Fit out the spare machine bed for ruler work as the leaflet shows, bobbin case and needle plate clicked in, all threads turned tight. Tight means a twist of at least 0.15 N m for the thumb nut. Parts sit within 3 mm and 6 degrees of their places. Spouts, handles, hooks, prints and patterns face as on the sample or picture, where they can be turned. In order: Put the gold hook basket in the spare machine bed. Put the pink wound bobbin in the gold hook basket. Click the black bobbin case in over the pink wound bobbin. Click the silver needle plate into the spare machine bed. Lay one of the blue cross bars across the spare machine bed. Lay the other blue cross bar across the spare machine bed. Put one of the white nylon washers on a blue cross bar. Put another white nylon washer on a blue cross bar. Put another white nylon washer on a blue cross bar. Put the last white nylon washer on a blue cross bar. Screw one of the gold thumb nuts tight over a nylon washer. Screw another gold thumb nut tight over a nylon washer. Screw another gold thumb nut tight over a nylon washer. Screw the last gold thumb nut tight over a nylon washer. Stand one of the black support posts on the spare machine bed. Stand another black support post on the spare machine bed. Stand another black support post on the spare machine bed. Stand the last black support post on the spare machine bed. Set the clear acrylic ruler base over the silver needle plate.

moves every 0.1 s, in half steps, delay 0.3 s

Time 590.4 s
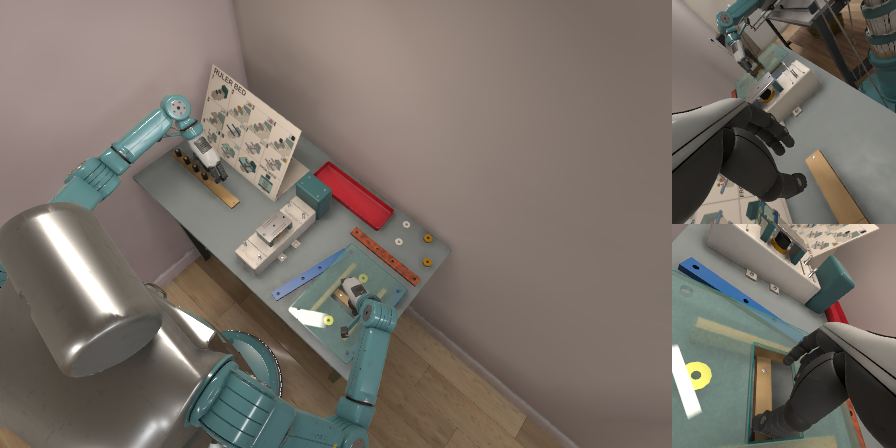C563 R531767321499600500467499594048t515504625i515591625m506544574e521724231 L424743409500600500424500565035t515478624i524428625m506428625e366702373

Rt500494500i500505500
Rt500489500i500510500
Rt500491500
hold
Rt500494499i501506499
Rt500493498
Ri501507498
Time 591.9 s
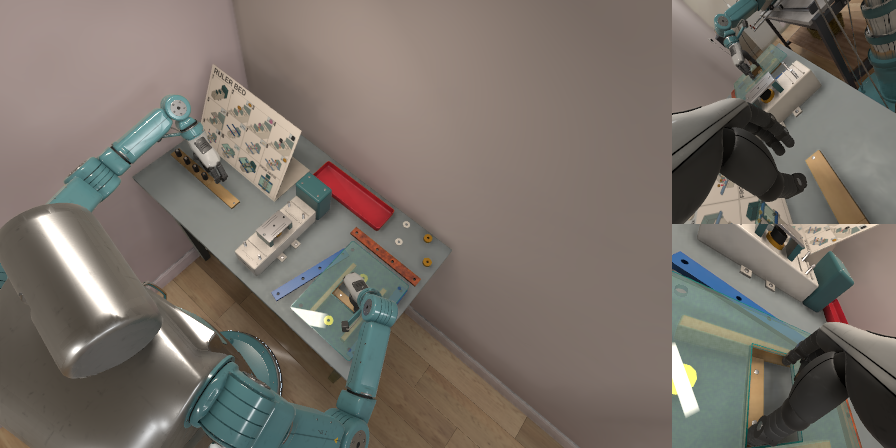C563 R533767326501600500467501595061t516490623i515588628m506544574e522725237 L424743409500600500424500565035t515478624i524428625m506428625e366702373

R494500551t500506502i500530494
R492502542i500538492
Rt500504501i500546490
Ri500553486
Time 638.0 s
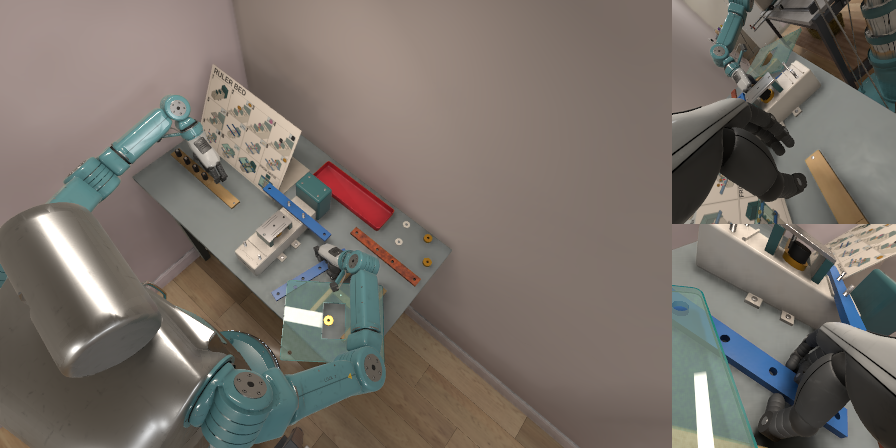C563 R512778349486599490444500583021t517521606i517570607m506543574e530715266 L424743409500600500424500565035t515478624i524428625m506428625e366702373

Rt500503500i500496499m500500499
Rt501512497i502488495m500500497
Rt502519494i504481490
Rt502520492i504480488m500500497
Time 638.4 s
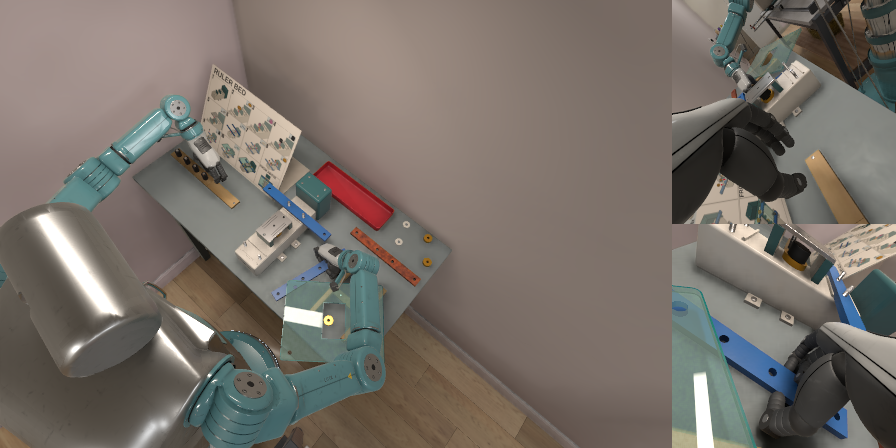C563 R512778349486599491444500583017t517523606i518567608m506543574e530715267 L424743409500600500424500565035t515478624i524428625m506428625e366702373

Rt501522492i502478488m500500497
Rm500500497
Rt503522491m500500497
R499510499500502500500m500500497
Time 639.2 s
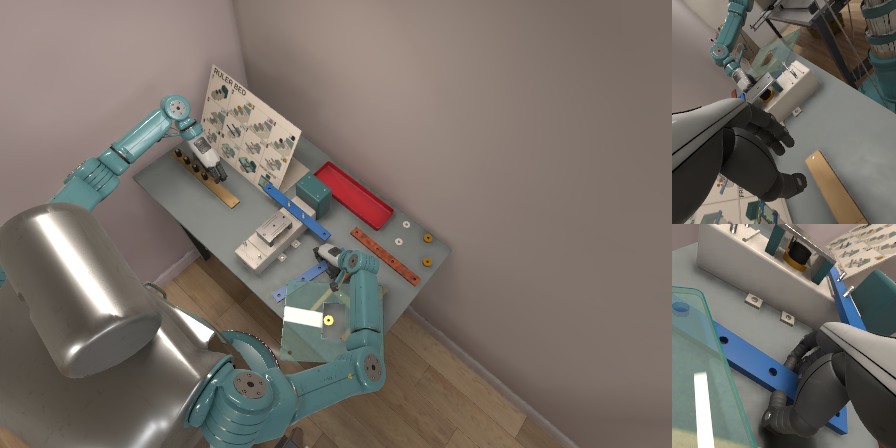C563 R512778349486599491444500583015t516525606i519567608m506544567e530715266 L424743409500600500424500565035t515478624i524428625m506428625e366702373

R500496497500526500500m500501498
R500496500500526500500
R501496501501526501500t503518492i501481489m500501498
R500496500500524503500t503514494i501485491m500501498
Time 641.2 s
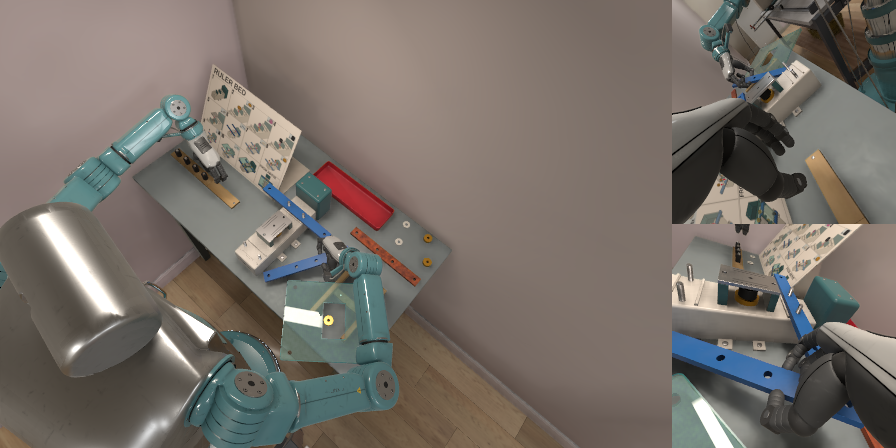C563 R510759348467594491475501597015t518525607i519566609m506545562e536710258 L424743409500600500424500565035t515478624i524428625m506428625e366702373

R500478500
R500492500
R500498500
hold
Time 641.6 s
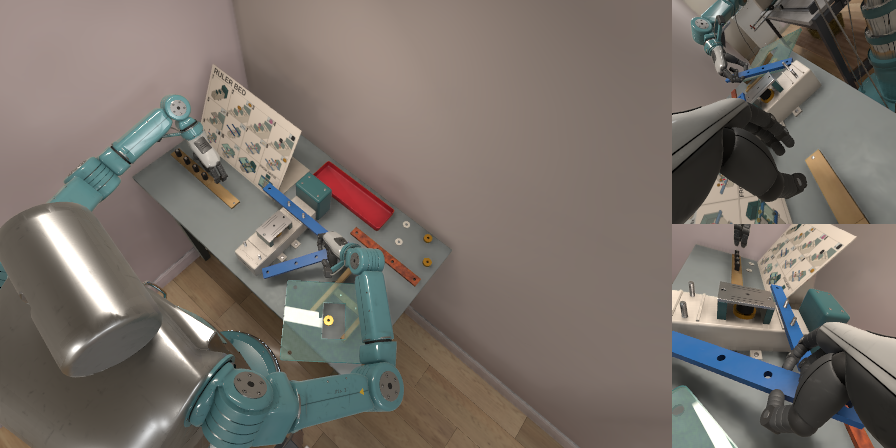C563 R510752348467594491475501597015t518525608i519566609m506545562e538707258 L424743409500600500424500565035t515478624i524428625m506428625e366702373

hold
R499488499
R496470499
R482456500
R464450498
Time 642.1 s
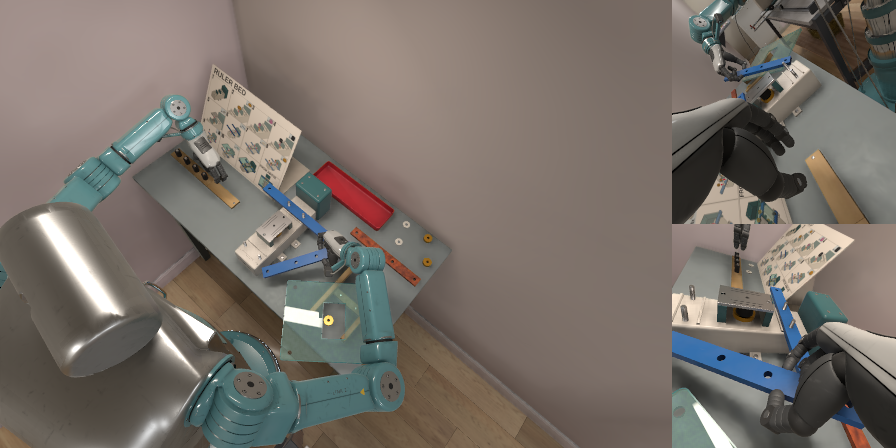C563 R510751348467594491475501597015t518525608i519566609m506545562e538707258 L424743409500600500424500565035t515478624i524428625m506428625e366702373

R452456497499508504500
R450472496498522509500e504496493
R452488494496532510500
R452494494498536511500
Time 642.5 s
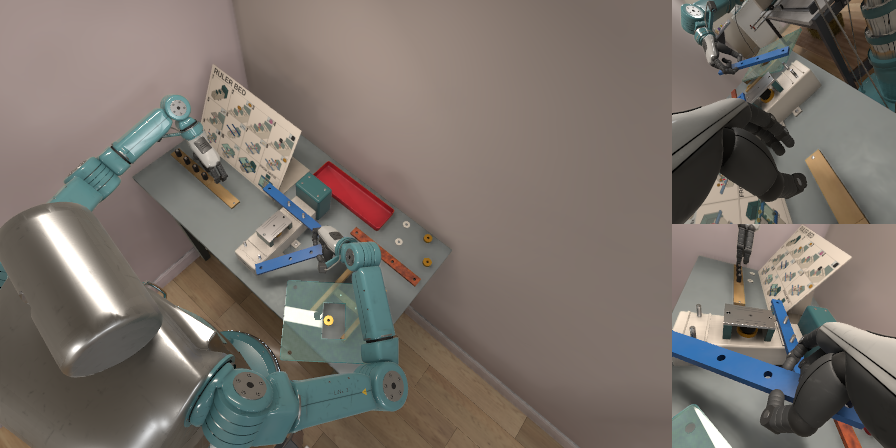C563 R504742348467594491475500597015t518525608i519566609m506545562e539705258 L424743409500600500424500565035t515478624i524428625m506428625e366702373

R452500494501536511500
R449504494501536511500
R449506494501536511500
R452508494501536511500
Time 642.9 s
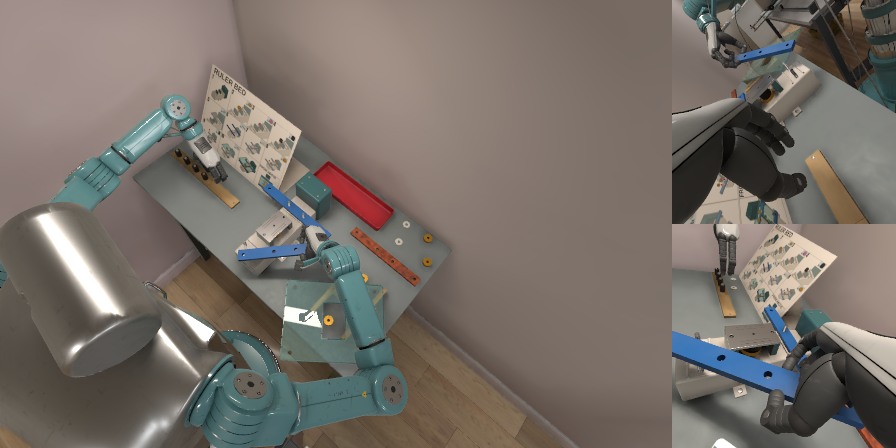C563 R494739347460591498498501600015t518525608i519566609m506545562e539706256 L424743409500600500424500565035t515478624i524428625m506428625e366702373

R452512494501536511500
R452514494502536513500
R452516494503536511500
R454520494505536510500
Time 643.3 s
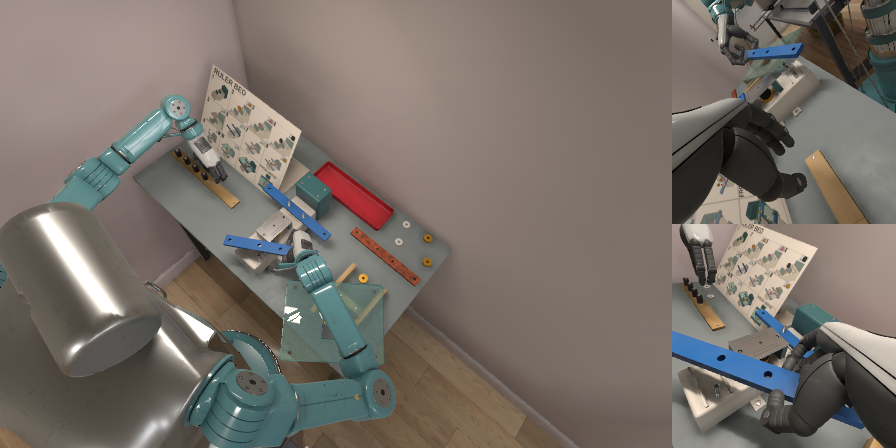C563 R483741346454588510524501597015t518525608i519566609m506545562e534713254 L424743409500600500424500565035t515478624i524428625m506428625e366702373

R454522494505534510500
R457526494505534510500
R467526495503530508500t503522488i503478486
R479528497503524505500
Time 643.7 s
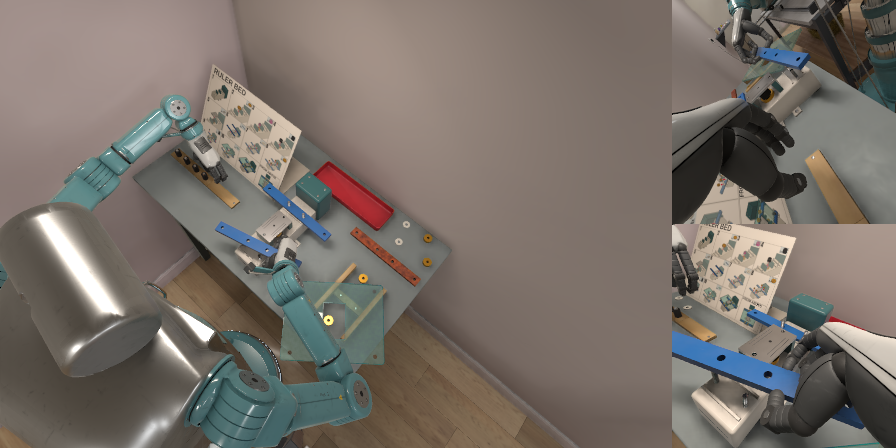C563 R472745345452584526551502586015t518525608i519566609m506545562e520727252 L424743409500600500424500565035t515478624i524428625m506428625e366702373

R489520498503514503500
R496510499
hold
hold
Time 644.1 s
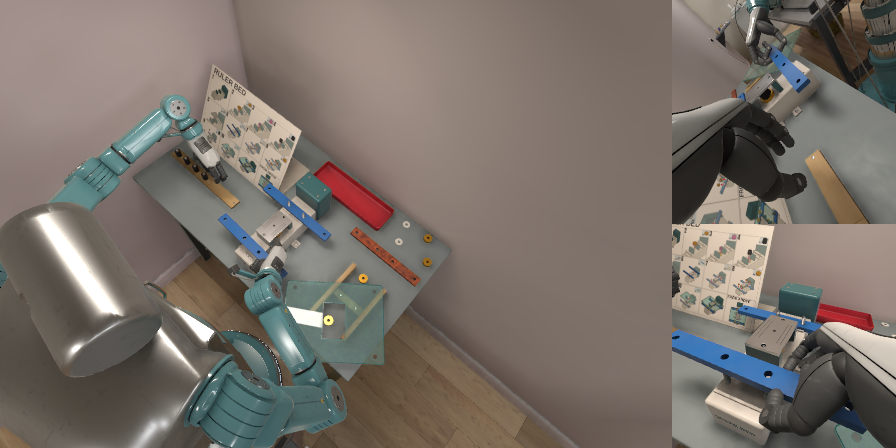C563 R467750345454581536564503576015t519525608i517566609m506545562e511733249 L424743409500600500424500565035t515478624i524428625m506428625e366702373

hold
R503500500503494500500
R503500500506490500500e522488493
R503502500507488501500
R500502500507488501500
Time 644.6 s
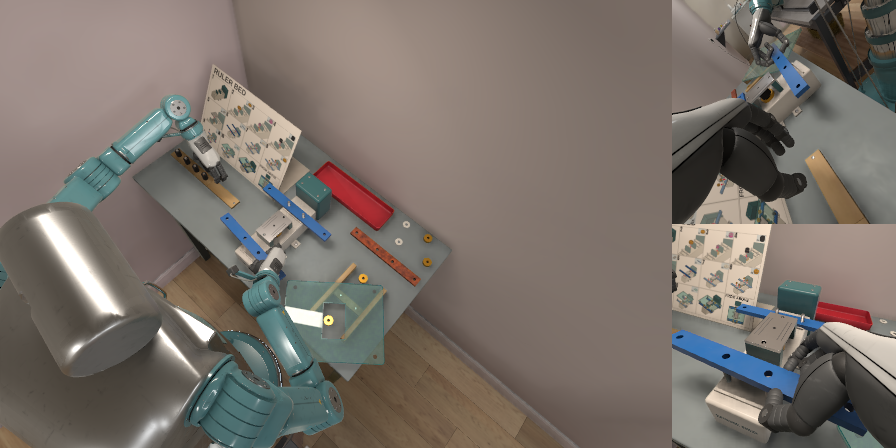C563 R467751345454581537565502576015t520525608i517566609m506545562e510734248 L424743409500600500424500565035t515478624i524428625m506428625e366702373

hold
hold
hold
Rt500522488i505478487
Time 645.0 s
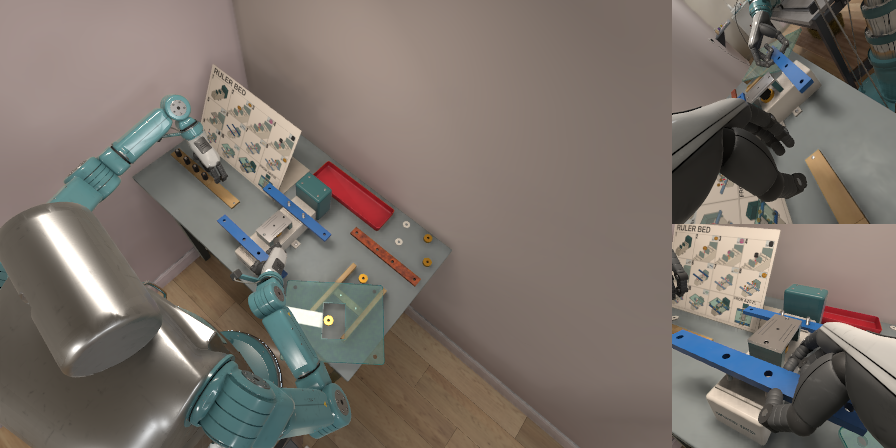C563 R467752345452580536559499581015t520525608i517566609m506545562e513732247 L424743409500600500424500565035t515478624i524428625m506428625e366702373

R500504500
R500508500503498500500
R500510500
R501510499
R501510499
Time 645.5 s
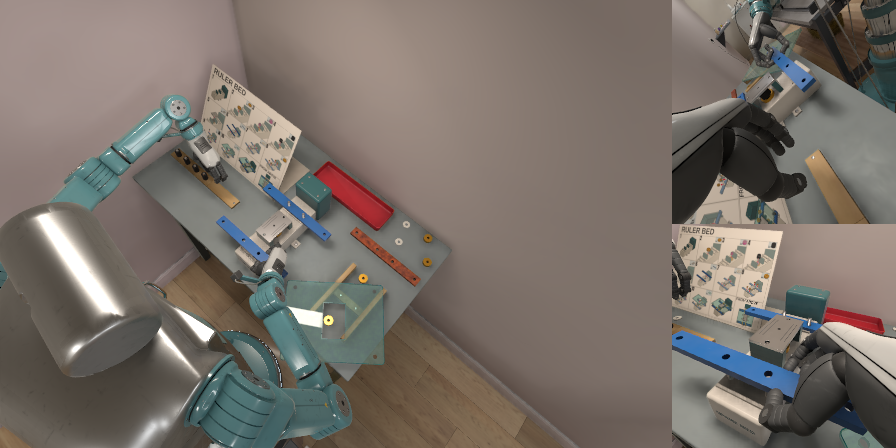C563 R467752345451579536558498581015t519525608i517566609m506545563e514731246 L424743409500600500424500565035t515478624i524428625m506428625e366702373

R500510500
R500510500
R500510500
R500510500
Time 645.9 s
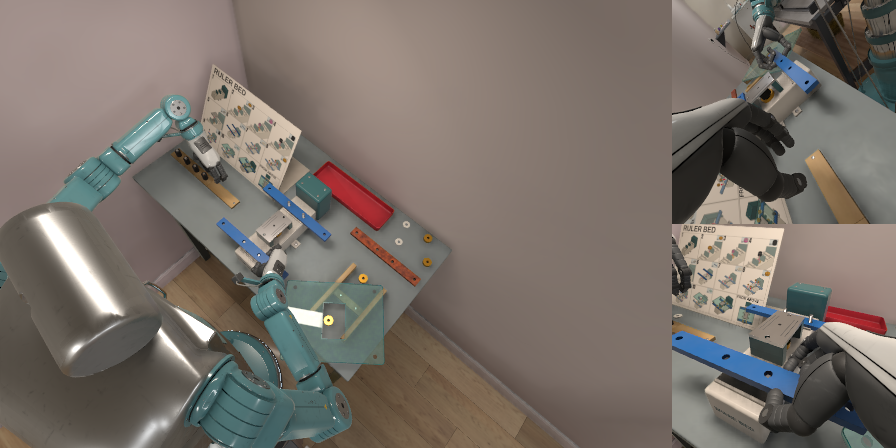C563 R467755345451579537557497582015t519525608i517566609m506545563e513731245 L424743409500600500424500565035t515478624i524428625m506428625e366702373

R500510500
R500510500498500496500t499522487
R500510500494502489500
R500510500489502485500
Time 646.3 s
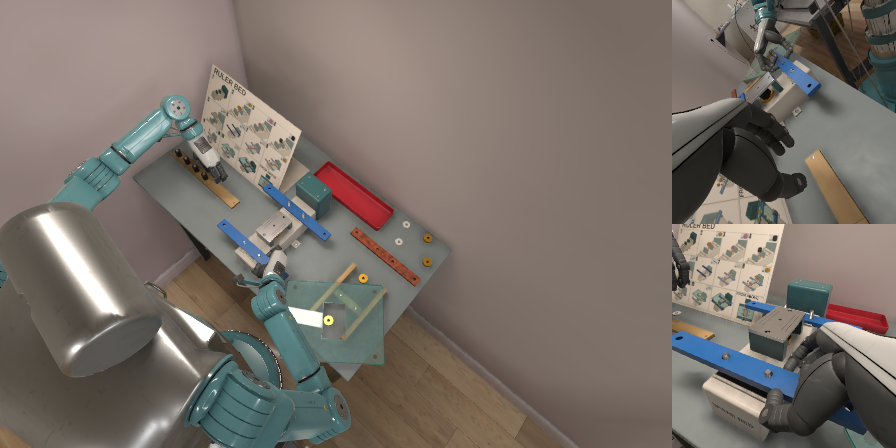C563 R467757345451579537557497582015t519525608i517566609m506545563e513732244 L424743409500600500424500565035t515478624i524428625m506428625e366702373

R499508501486500482500
R500508500486500480500
R500508500489500485500
R500504500494500492500e501498517
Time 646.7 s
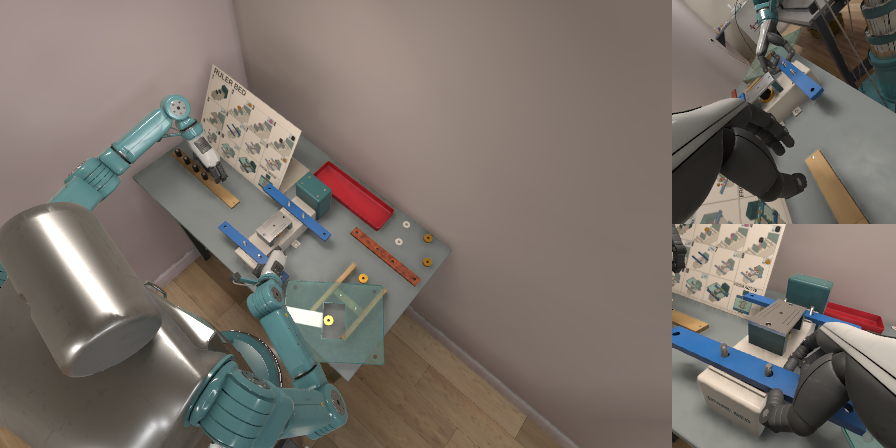C563 R467760345458585533558497581015t519525608i517566609m506545563e511733247 L424743409500600500424500565035t515478624i524428625m506428625e366702373

R500498500503500505500
hold
hold
R500500500
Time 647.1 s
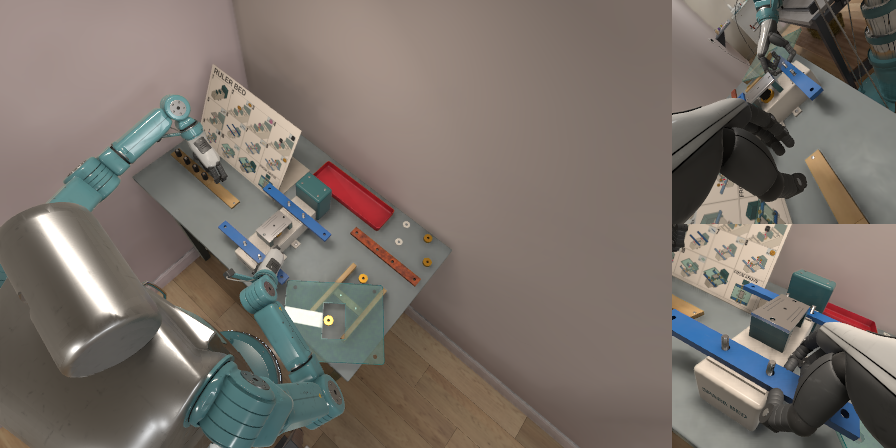C563 R467760345466590528558497582015t519526608i517566609m506545563e510733252 L424743409500600500424500565035t515478624i524428625m506428625e366702373

hold
hold
Rt499514493i503485493e496502496
Rt500502499i501497499
R500500500t500499500i500501500
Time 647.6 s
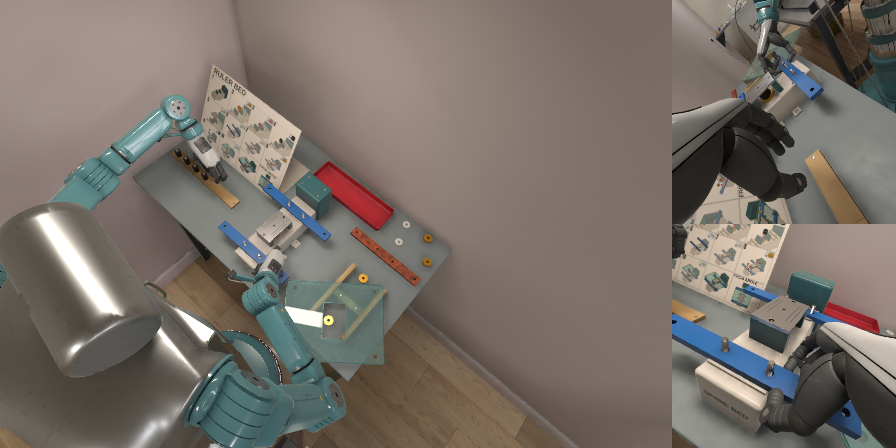C563 R467760345463588530558497581015t519526608i517566609m506545563e510733250 L424743409500600500424500565035t515478624i524428625m506428625e366702373

Rt500498500i500502500
Rt499497500i499502500
Rt499497500i499502500
Rt498493499i499507499m500499503
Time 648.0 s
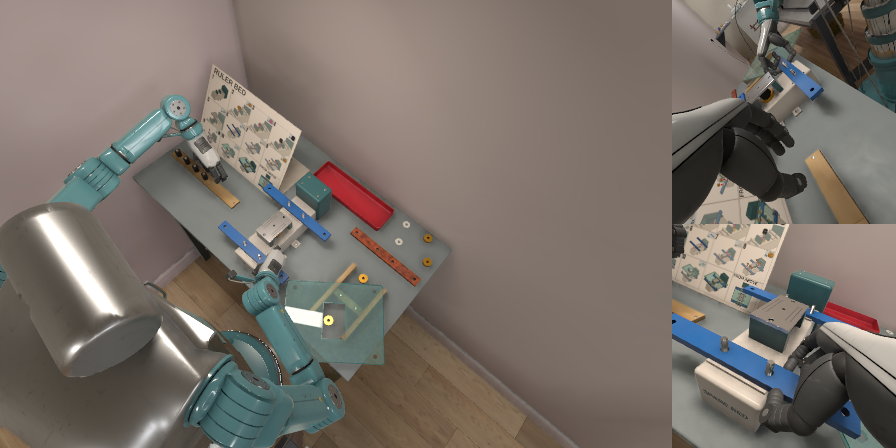C563 R467760345463588529558497581017t519524608i517568609m506545563e510733250 L424743409500600500424500565035t515478624i524428625m506428625e366702373

Rt498496499m500498507
Ri500504499m500498507
Rt499501499i500501499m500499507
R500494500m500500505
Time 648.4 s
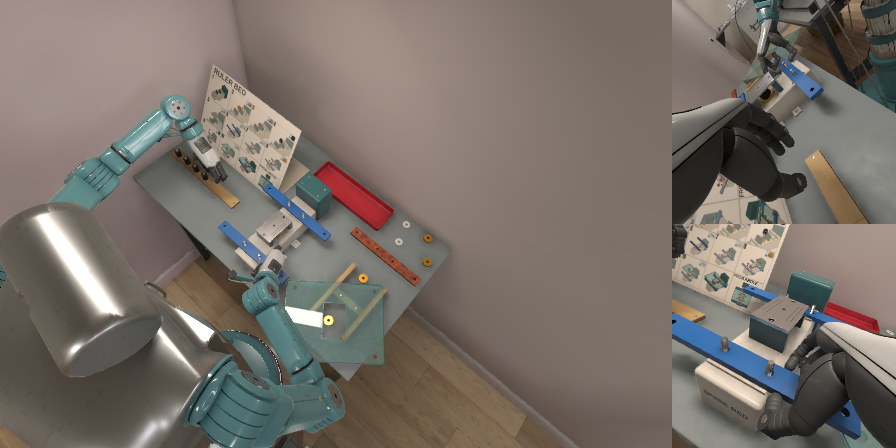C563 R467760345463588529558497581025t517518607i516574609m506544566e510733250 L424743409500600500424500565035t515478624i524428625m506428625e366702373

R500478500
R497458503
R491436508m500500501
R478424513
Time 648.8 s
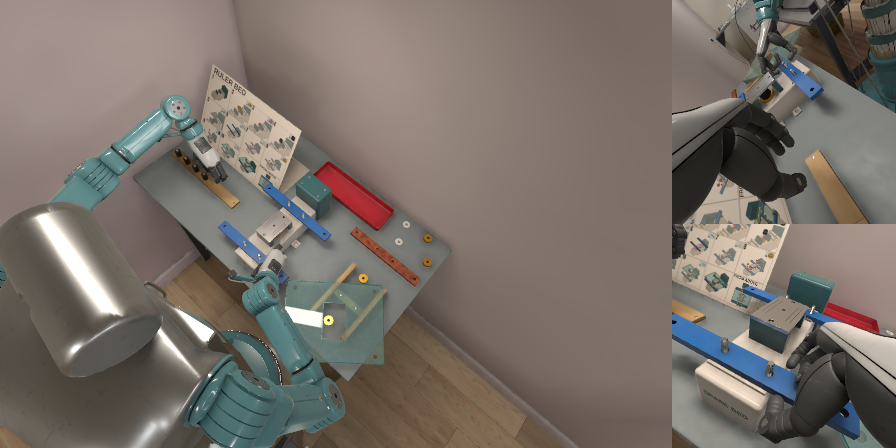C563 R467758345463588529558497582025t516519606i516575608m506543573e510733250 L424743409500600500424500565035t515478624i524428625m506428625e366702373

R464426519
R457438524e470502570
R459456522e472500561
R470474516
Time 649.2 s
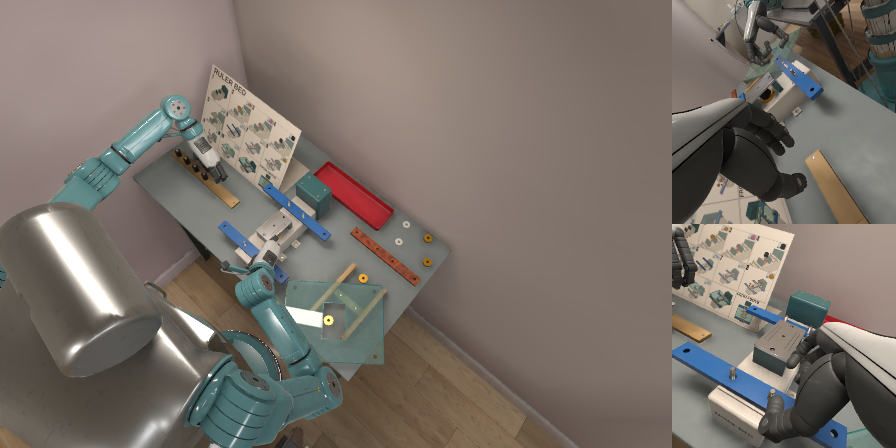C563 R464746347463588530558497581024t516519606i516575608m506543574e508734256 L424743409500600500424500565035t515478624i524428625m506428625e366702373

R485488508
hold
hold
hold
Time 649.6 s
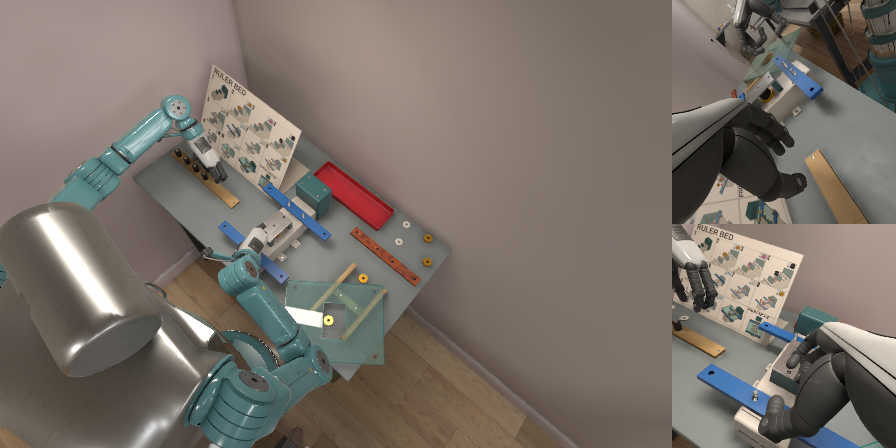C563 R456738351463588529558497582024t516519606i516575608m506543574e502734268 L424743409500600500424500565035t515478624i524428625m506428625e366702373

B502497508
B505491525
B509485542
B512481552
B513480554
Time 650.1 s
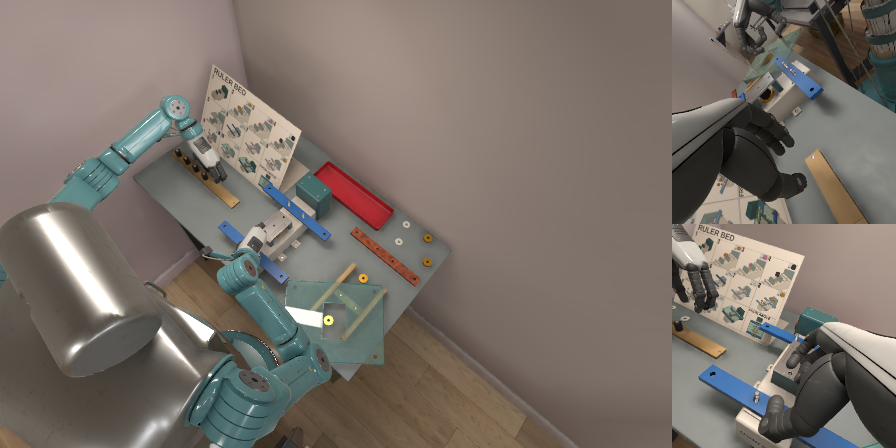C563 R456737351463588529557497582024t516519606i516575608m506543574e502734270 L423743409500600500424500565035t515478624i524428625m506428625e365702373

B511483546
B507489531
R497500500
hold
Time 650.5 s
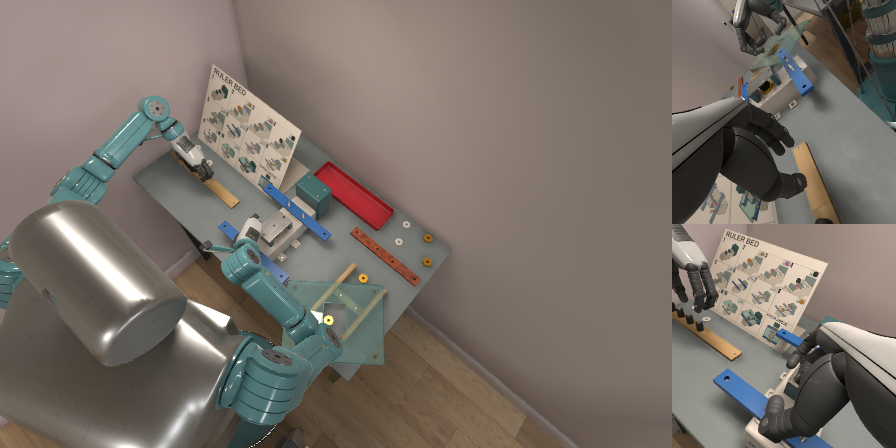C563 R452737357459588523545497589024t516519606i516575608m506543574e510734283 L411743410500600500415500553035t515478624i524428625m506428625e359702365

hold
hold
hold
hold
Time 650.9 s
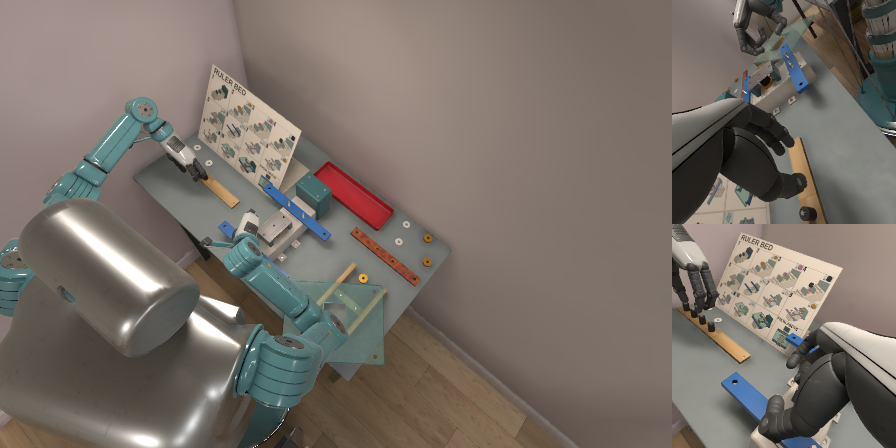C563 R450737359458588521540497592024t516519606i516575608m506543574e512734288 L406743409500600500412500548035t515478624i524428625m506428625e357702362

hold
R500506500e474520482 L500506500e504512499
R500520500e432552455 L500520500e510534497
R500532500e406570443 L500534500e512552499
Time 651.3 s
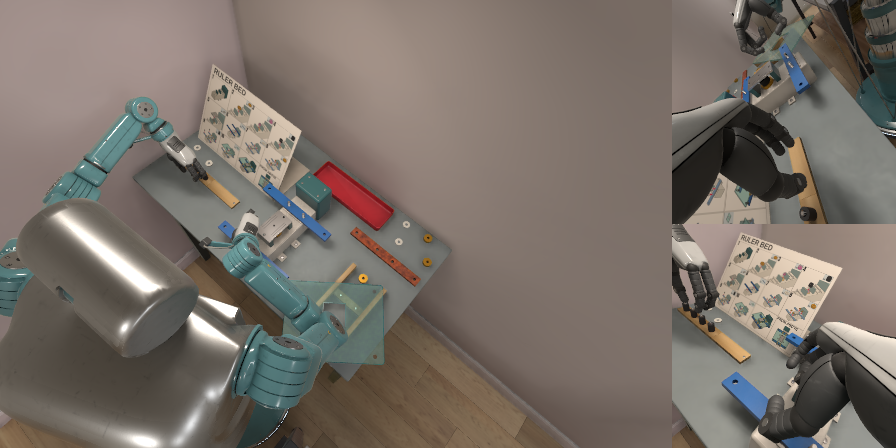C563 R450737359458588521540497592024t516519606i516575608m506543574e512734288 L406743409500600500412500548035t515478624i524428625m506428625e357702362

R500532500e401562446 L500534500e510552500
R500520500e403538452 L500520500e507536500
Re428514466 Le504514499
L500498500
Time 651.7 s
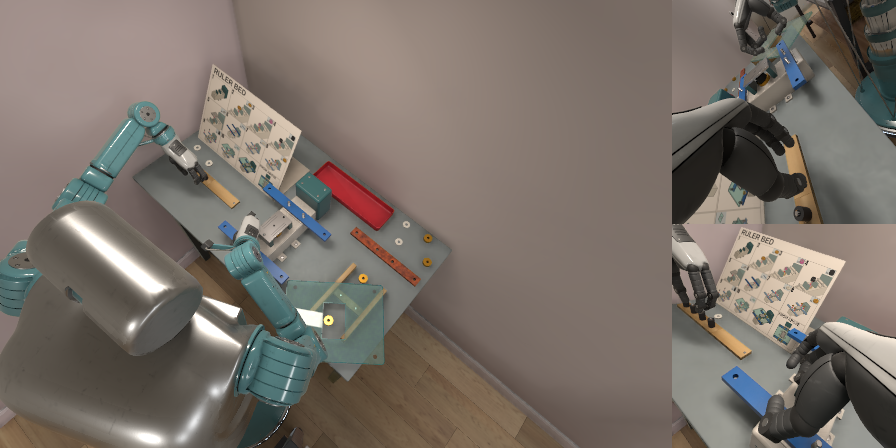C563 R450742359458588521539498592024t516519606i516575608m506543574e500742281 L406748409500600500412500548035t515478624i524428625m506428625e358708362

hold
hold
hold
R500500500
